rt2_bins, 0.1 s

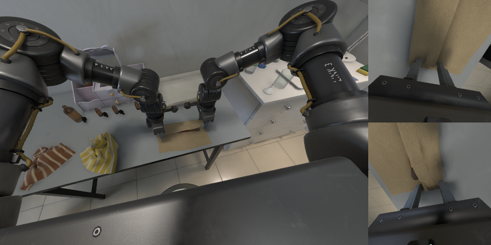R 464 -178 25, 0 0 -100, 100 5 0, 45. L 446 42 24, 0 0 -100, -100 -5 0, 41. Base. Head -11 55. Camera 121 -14 557, 56 -11 -82, -19 -98 0

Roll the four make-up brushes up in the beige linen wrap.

0 128 128 126 128 128 128 150 128 128 125 128 128 128 160 128 128 128 128 128
